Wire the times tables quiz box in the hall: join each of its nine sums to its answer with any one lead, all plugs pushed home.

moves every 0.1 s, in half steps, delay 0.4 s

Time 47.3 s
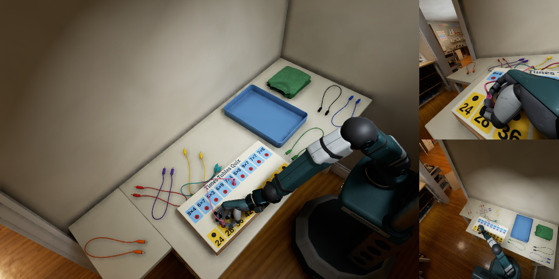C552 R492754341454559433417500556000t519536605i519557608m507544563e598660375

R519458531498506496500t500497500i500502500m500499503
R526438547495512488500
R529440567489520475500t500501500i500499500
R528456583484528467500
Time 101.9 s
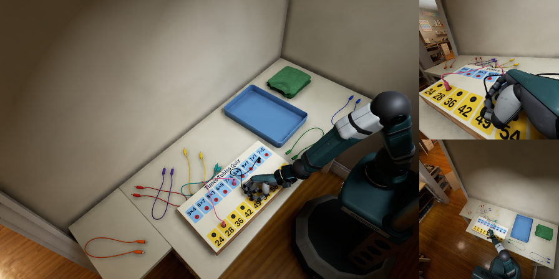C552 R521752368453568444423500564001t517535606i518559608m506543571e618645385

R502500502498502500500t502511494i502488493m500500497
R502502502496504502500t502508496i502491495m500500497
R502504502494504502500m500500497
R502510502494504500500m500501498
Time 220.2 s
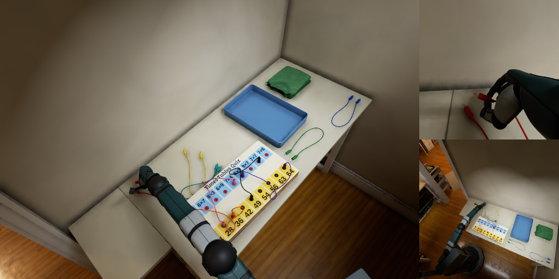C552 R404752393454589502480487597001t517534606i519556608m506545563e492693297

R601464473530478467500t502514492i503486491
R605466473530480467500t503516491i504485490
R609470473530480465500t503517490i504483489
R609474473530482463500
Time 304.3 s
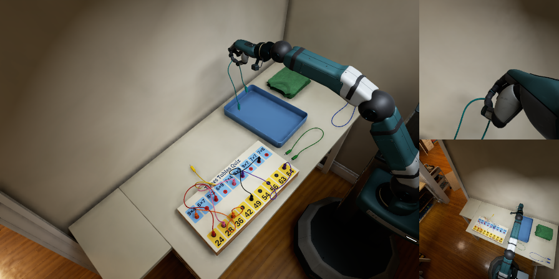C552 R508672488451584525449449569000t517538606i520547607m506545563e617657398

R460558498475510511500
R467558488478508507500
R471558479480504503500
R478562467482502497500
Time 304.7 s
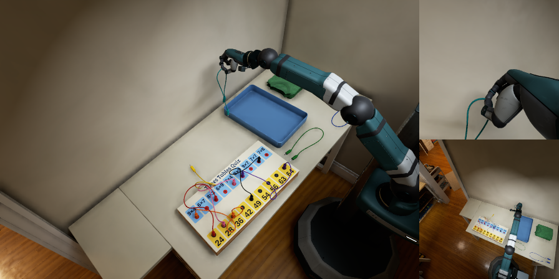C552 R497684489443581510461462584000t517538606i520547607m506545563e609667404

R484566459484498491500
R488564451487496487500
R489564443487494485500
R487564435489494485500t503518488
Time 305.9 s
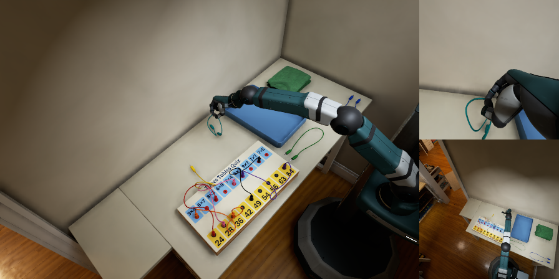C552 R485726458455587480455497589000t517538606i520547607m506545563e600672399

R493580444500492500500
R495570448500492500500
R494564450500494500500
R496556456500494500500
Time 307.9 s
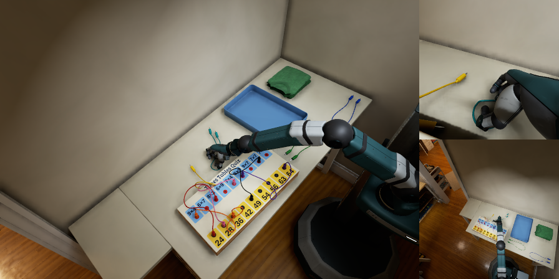C552 R481768423462588472441500581022t517521607i516573607m506543572e591677389

R500462500
R498444500504496498500
R492436496518480495500
R484440491533464490500
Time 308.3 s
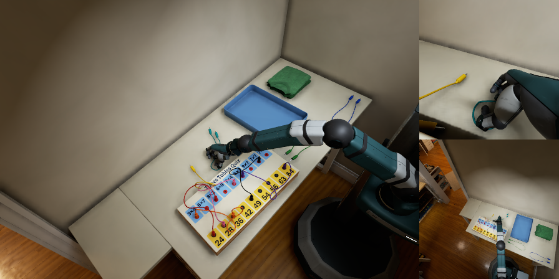C552 R481767423462588472441500581022t517521606i516573607m506544574e591677389

R477452489539458488500
R471464489541456488500
R465474486541454488500
R463480484541454490500
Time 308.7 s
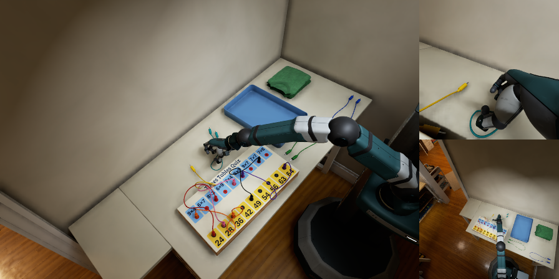C552 R480755423467592477433494574022t517521606i516573607m506544574e594673388

R461488482541456490500
R459492480540456492500
R461496482542456492500
R463500482543454490500
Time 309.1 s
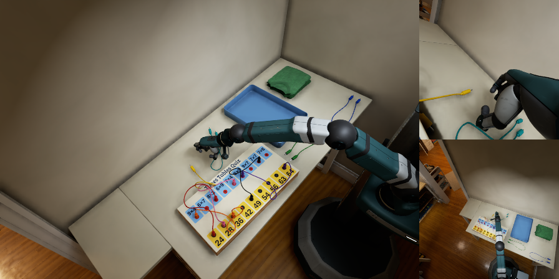C552 R474748421481598498411484543022t517521606i516573607m506544574e592675386

R467508482542456492500
R471518487542458492500t500505500i500495500
R477526489542458492500
R483536489540462494500
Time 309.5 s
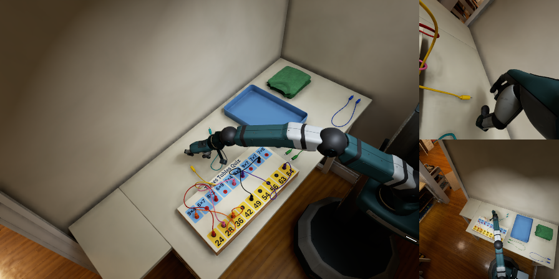C552 R466747419485596523401484505022t517521606i516573607m506544574e586682384

R490538494528474495500i500496500
R496532496516484497500
R498520498t500501500i500498500
R500506498i500497499
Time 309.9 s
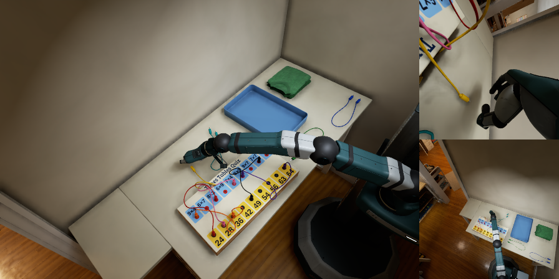C552 R460751417480586547405495470016t517525606i517569607m506544574e582691382

Ri500499500
Rt501502499i501497499m500500499
R500502500t501500500i500501500m500500501
R500510500m500500501
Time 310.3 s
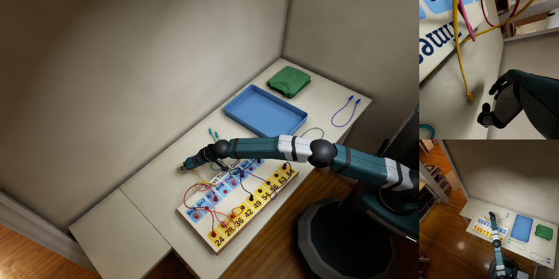C552 R458756417477581554409500460013t517527606i517566608m506544574e580695382

R500520500m500500501
R500536500
R500550500
R502550500
R500538500t500505500i500496500
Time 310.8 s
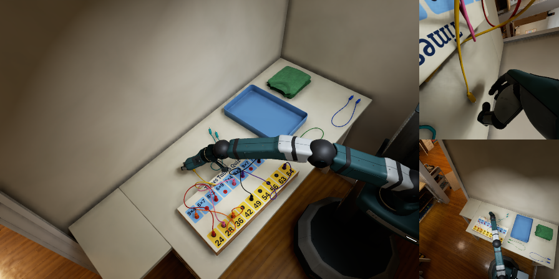C552 R459757416477581554408500460012t518528606i518566607m506543574e580695382

R500526500
R500516500i500496500
Ri500496501
hold
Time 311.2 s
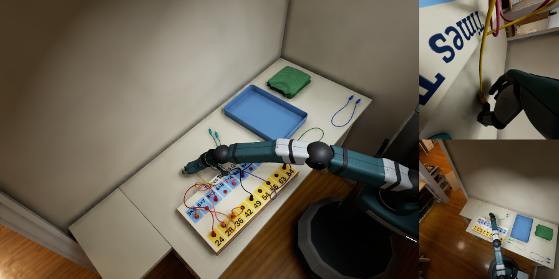C552 R459766417477581553408500460013t518527606i518566607m506543575e579699382

Rt500502501i500496501
R502510500t500502500i501495500
Rt500503500i501495500
Rt500503500i500495500
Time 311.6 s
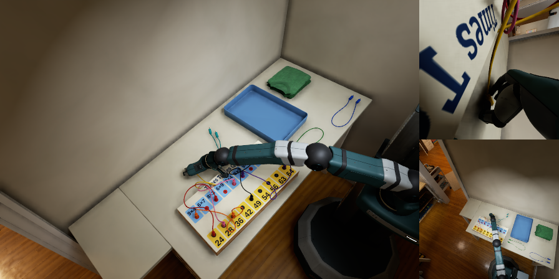C552 R458769417476581554408500460006t517532606i518563607m506543575e578700382

R504502500t501502498i501497498m500500499
R504490502t501508495i502491495m500500497
R502474502t502515491i503485490
R500458500t501511494i502488493m500500497
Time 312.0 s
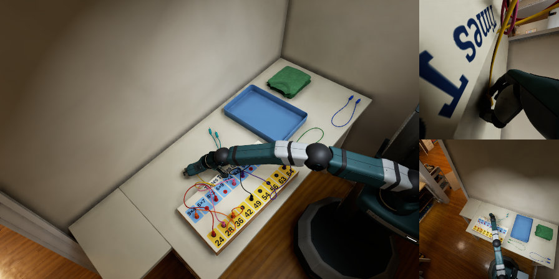C552 R458769416476581553408499460003t517534606i518560608m506543575e578700382

R500464500t501508496i501491495m500500497
R500474500t500506497i500492496m500500497
Rm500500497
Rm500500497
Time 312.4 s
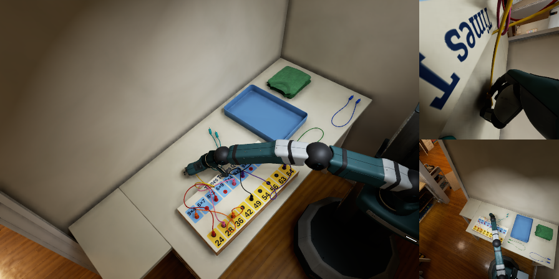C552 R459767416477581553408500460001t518535605i519559608m506543572e579699382

R500500500
Rm500500497
hold
R500498500m500500497
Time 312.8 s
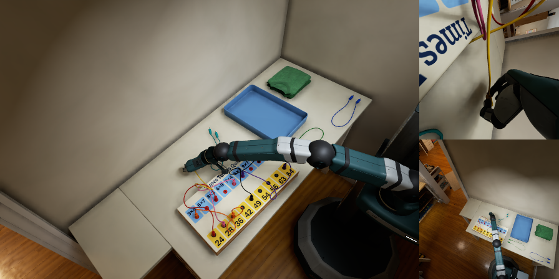C552 R459761416476581553408500460001t518535605i518559608m506544569e580696382

R500488500
R502470498
R502444496502498502500m500501499
R502422496
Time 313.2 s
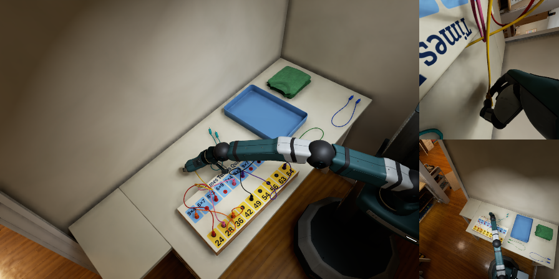C552 R459761416477581553408500460001t518535605i518558608m506544565e580696382

R502410494504496504500
R502406492508494506500
R504406490513490511500
R506408490517488513500
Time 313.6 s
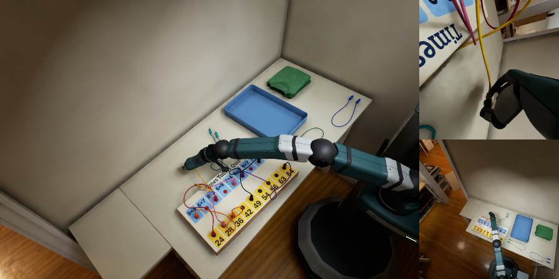C552 R459754416476581554409500459001t518535605i518558608m506544563e581692381

R507410488523486519500
R507416488529484523500
R509424486535484528500
R509430486539484530500
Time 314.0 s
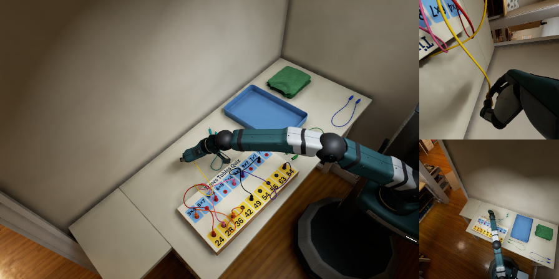C552 R459734414469576557411498455002t518535605i518558608m506545563e585682380

R507432486541486530500
R507432486543488530500t501507497i502491495
R507432486543490530500
R505432486543494530500
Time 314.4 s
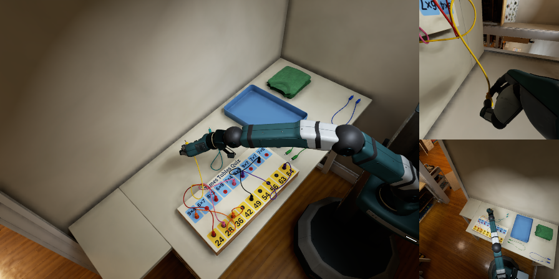C552 R460715412450555567417494444002t518535605i518558608m506545563e594669376

R505430488541496530500
R502428490537498528500t501509496i502490494
R502426490531500524500
R502428492527502519500m500501500
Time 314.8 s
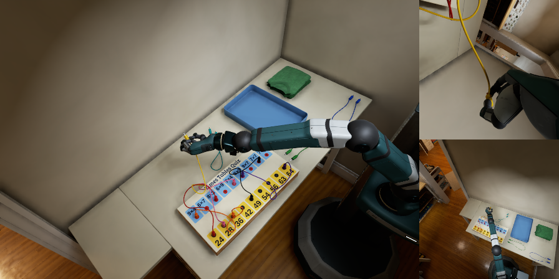C552 R461698409435519573425496434001t518535605i519558608m506545563e600661374

R500430492521502517500t500506497i500492495
R500430494517502515500
R500432494513502511500
R502434494510502508500
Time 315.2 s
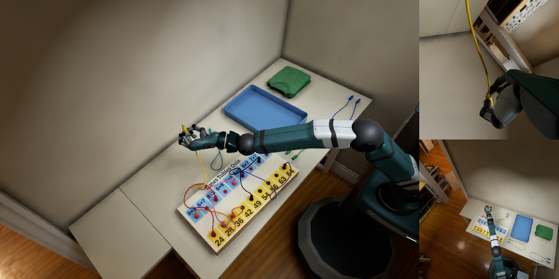C552 R461681407433486573426499432001t518535605i520558608m506545563e601660372

R502438496508502506500
R500442496508502506500
R500444496506500504500
R500444496504500504500
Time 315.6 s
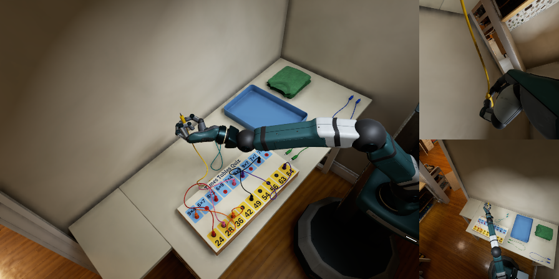C552 R462665405437469571425501434002t518535606i518558608m506545563e602659372

R500442498504500504500
R500442498504500504500
R500444496504500502500
R502444496504500502500
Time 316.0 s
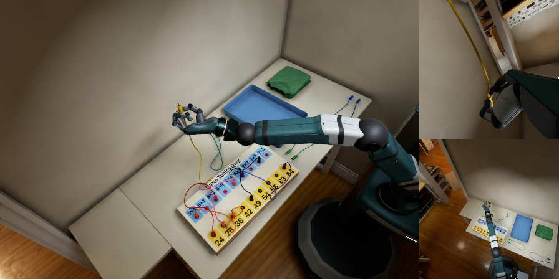C552 R462651404439462569425501434002t518535606i518558608m506545563e603658371

R502444496504500504500
R500444496504500504500
R500444496506500504500
R500444496
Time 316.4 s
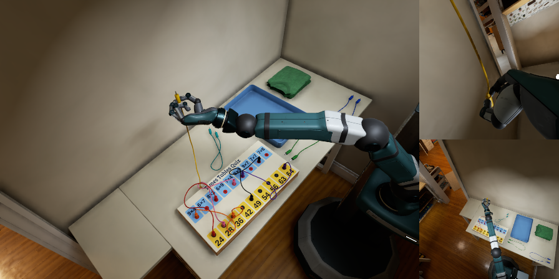C552 R462639404440459569424501435002t518535606i518558608m506545563e603658371

R500444496504500502500
R500444496506500504500
R500446496
R500450496504500504500t500509497i502490494
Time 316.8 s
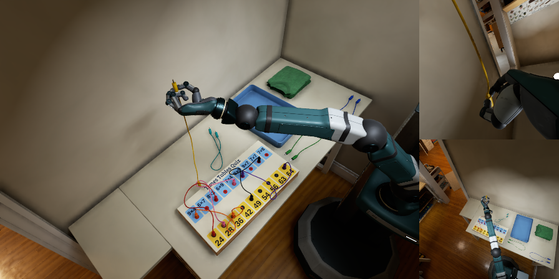C552 R462626403442455568424501435002t518535606i518558608m506545563e602659371

R502464498t500507498i502492495
R500478498t500509497i502490494
R502488498502500500500t500508497i502491495
Rt500506497i502492495
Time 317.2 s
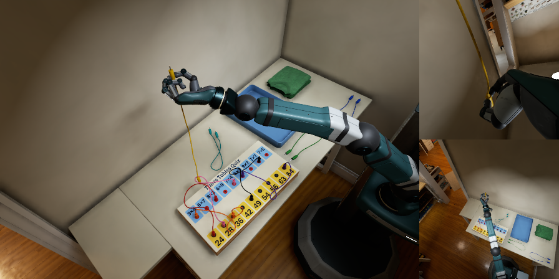C552 R462614402443452567423502436002t518535606i518558608m506545563e598662372

Ri502492495
hold
hold
hold
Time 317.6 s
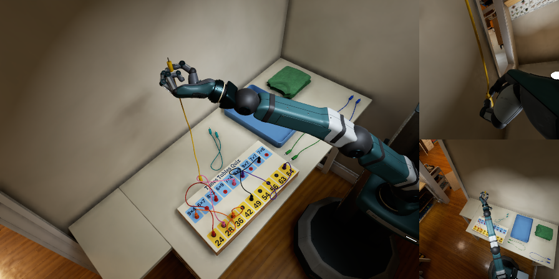C552 R462608402444450566423502436002t518535606i518558608m506545563e595666372

hold
hold
hold
R502498496
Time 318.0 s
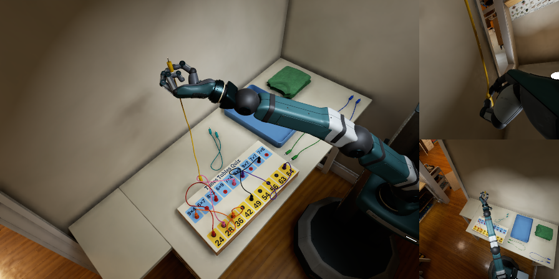C552 R463608402444450566423502436002t518535606i519558607m506545563e595665372

R507496488500498500500
R513492479
R519490471500496500500
R522490465500494500500
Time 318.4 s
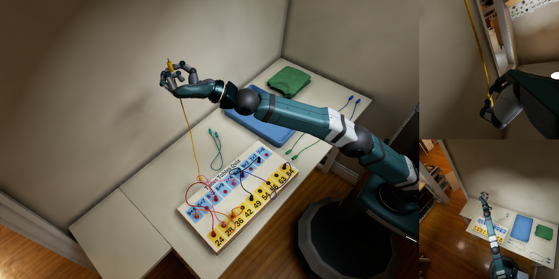C552 R463608402444450566423502436002t518535606i519558607m506545563e595665372

R522488463
R524484465500496500500t500506498
R524480469498496500500
R523474475498496500500
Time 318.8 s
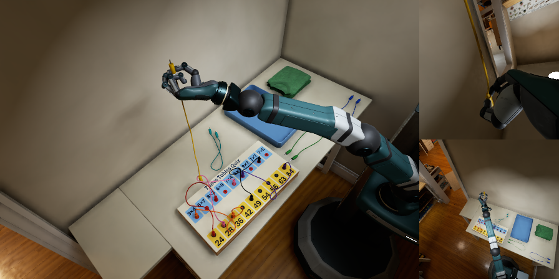C552 R465607398443450565424502435002t518535606i519558607m506545563e600661370

R521468483
R521464489
R518464493
R518462495500500500500
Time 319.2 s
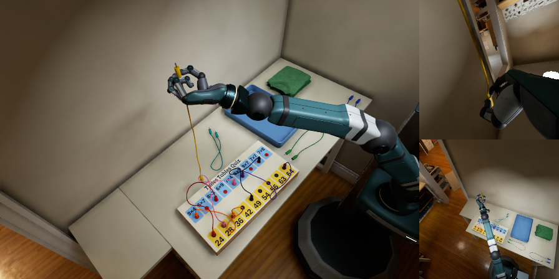C552 R470604390441450563427501432002t518535606i519558607m506545563e607655367

R518462495
R518464495
R516468495500500500500
R512476497
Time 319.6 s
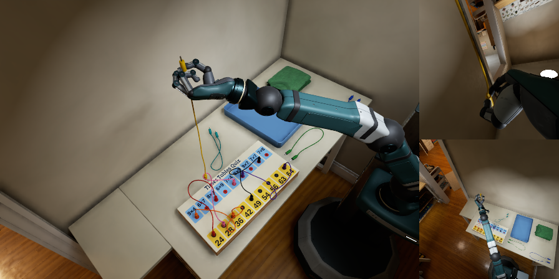C552 R474597387440450562428501431002t518535606i519558607m506545563e609653366

R506486498
R504492500
R500498500
hold
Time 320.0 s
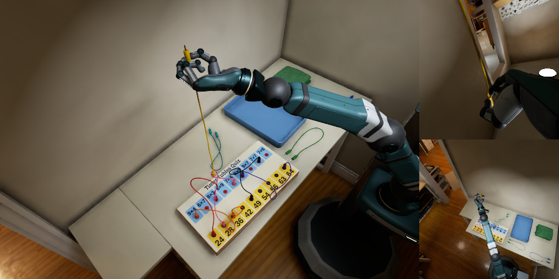C552 R478589386439450562428502431002t518535606i519558607m506545563e610652366

hold
hold
hold
R506504494500500500500
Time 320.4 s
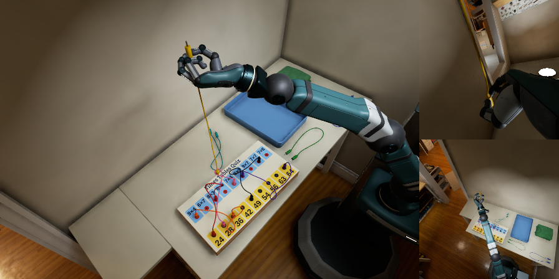C552 R479587386439450562428502431002t518535606i519558607m506545563e610652366

R515508487500498500500
R529512475500496500500
R540520468500494500500
R546524462500494500500t501508497i501490494
